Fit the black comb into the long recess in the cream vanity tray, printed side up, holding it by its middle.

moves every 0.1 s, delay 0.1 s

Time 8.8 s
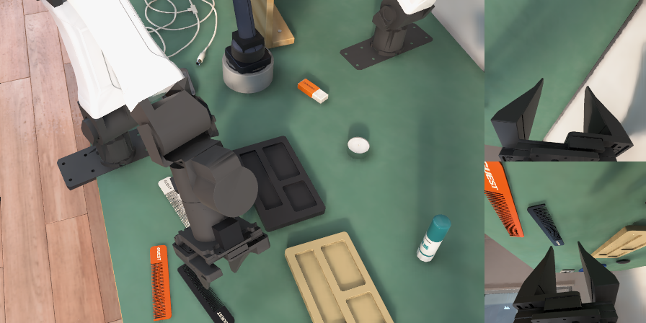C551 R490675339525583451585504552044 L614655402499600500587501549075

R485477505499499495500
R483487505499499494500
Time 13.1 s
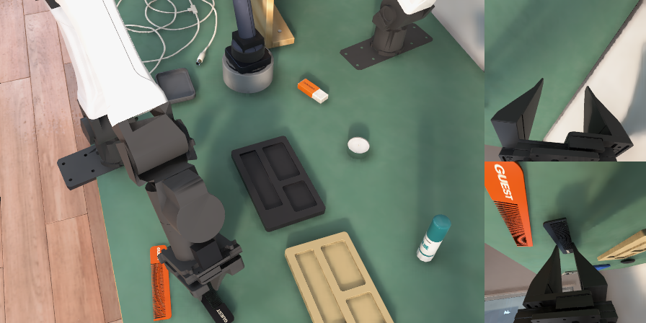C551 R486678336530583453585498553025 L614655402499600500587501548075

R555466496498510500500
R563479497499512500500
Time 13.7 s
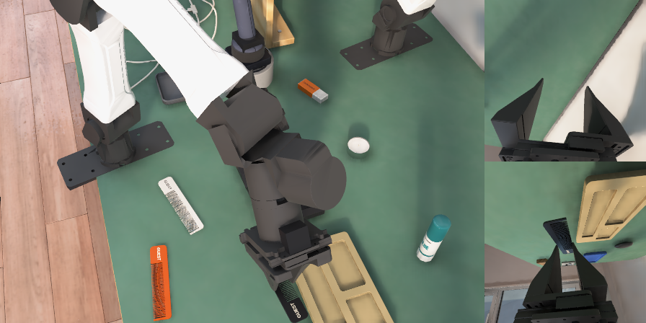C551 R515668334521581446593500536025 L614655402499600500587501548075

R534513500500504501500
R523514500
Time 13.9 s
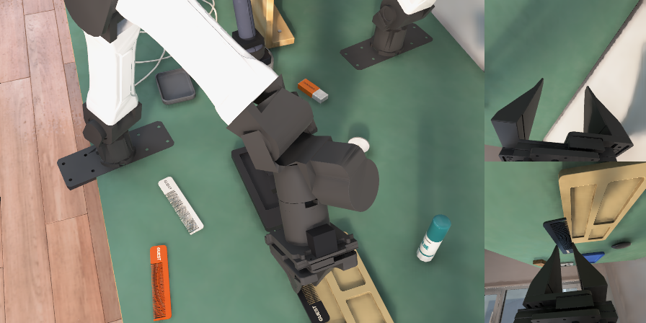C551 R522670334519581445595500532025 L614655402499600500587501548075

R514514501
R508511500
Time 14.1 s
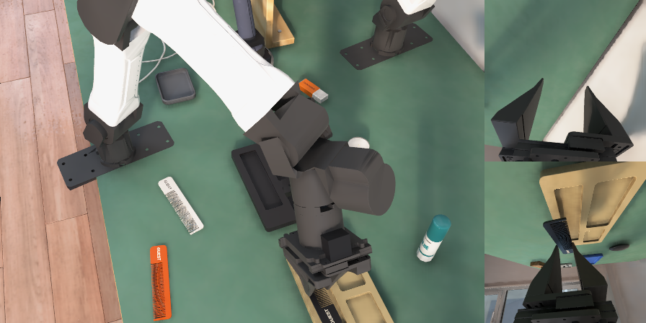C551 R525672334518582445595500531025 L614655402499600500587501548075

R505507499
hold
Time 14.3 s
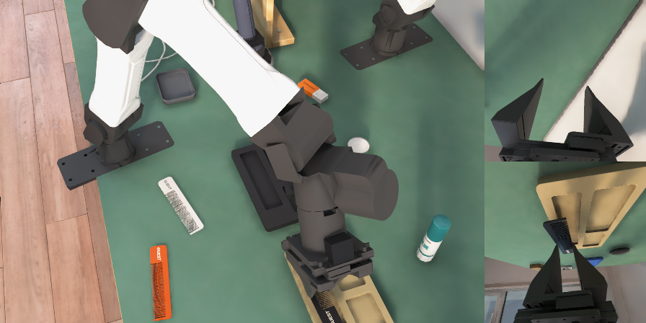C551 R525674334517582446595501531025 L614655402499600500587501548075

hold
hold
hold
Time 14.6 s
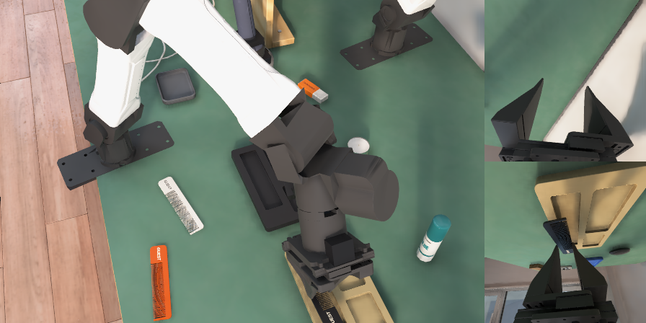C551 R526674334518582446595501531025 L614655402499600500587501548075

hold
R505504501499502498500
R506506504499503498500
R505509507499504497500
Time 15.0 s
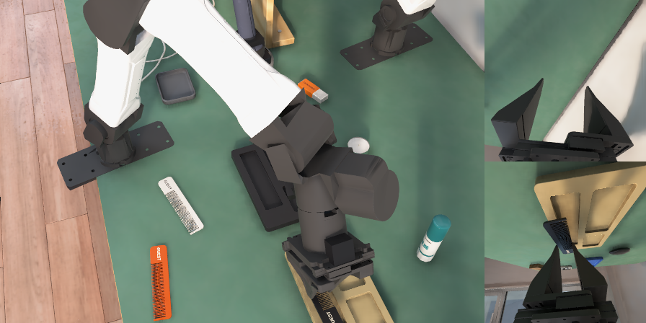C551 R526674334518582445595500531025 L614655402499600500587501548075

R503511510499504498500
R501512509500504499500
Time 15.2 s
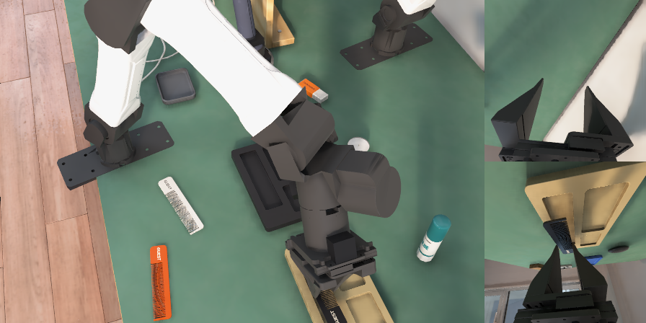C551 R528674334519581444596498529025 L614655402499600500587501548075

R501509507500503499500
hold
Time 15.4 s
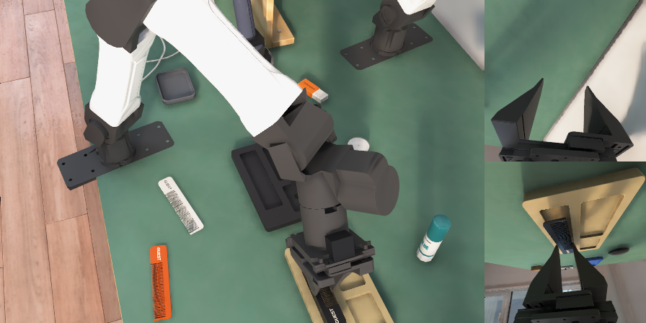C551 R528677336518581444596497527025 L614655402499600500587501549075

hold
hold
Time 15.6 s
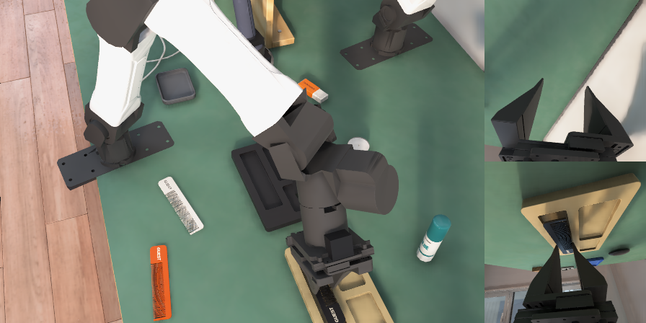C551 R528677337518581444597496526025 L614655402499600500587501548075

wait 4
R499503501501501500500
R497503500502501500500
R497503500503500500500
R496503500504500500500
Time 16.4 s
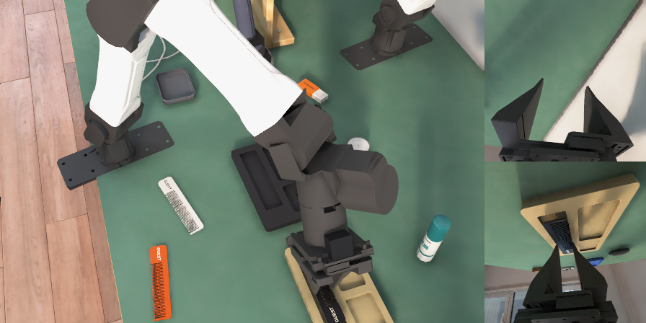C551 R528677337518581444597496525025 L614655402499600500587501548075

hold
R497501498502501500500
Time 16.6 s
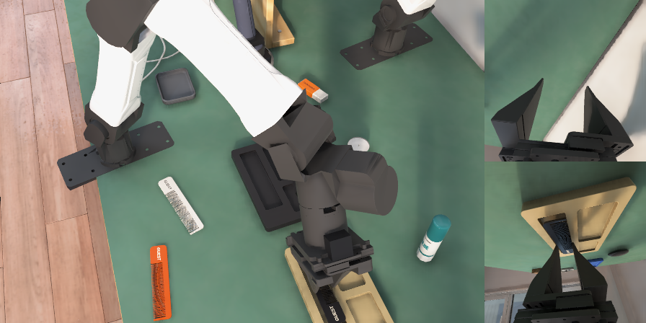C551 R527677337518582446597495525025 L614655402499600500587501548075

R499501499
hold
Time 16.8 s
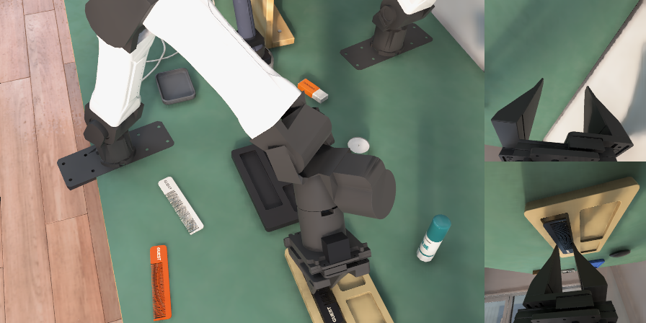C551 R527678337518582446597495525025 L614655402499600500587501548075

hold
hold
hold
R499501499501500500511
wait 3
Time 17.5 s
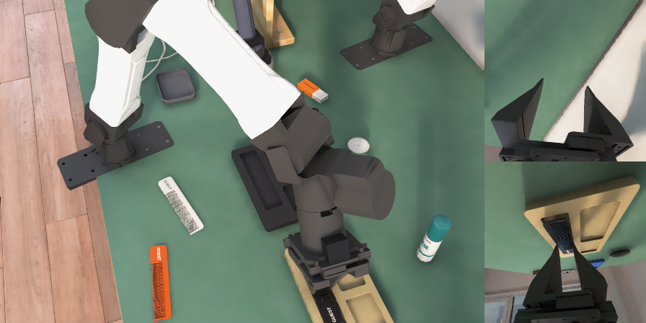C551 R527678337518583447597495525025 L614655402499600500587501548075

hold
hold
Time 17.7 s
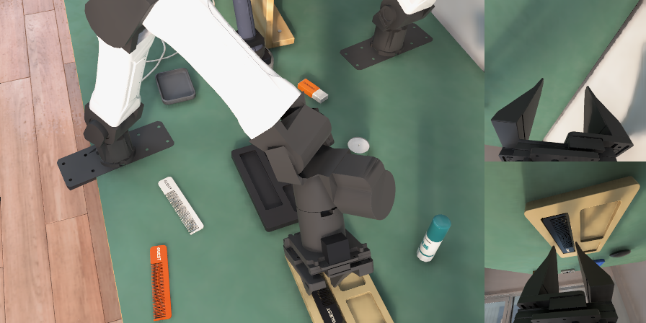C551 R527678337518583447597495525036 L614655402499600500587501548075

R499496500
R499489502
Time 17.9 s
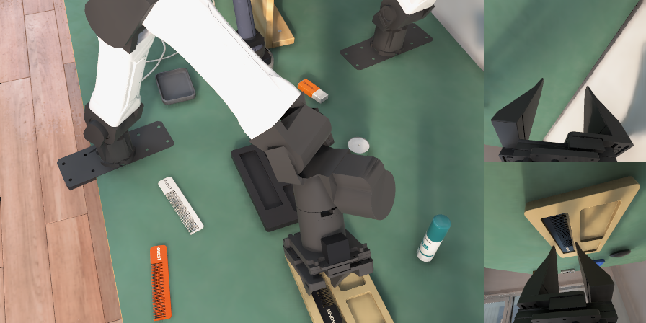C551 R527678337518583447597495525036 L614655402499600500587501548075

R499478503
R500465504
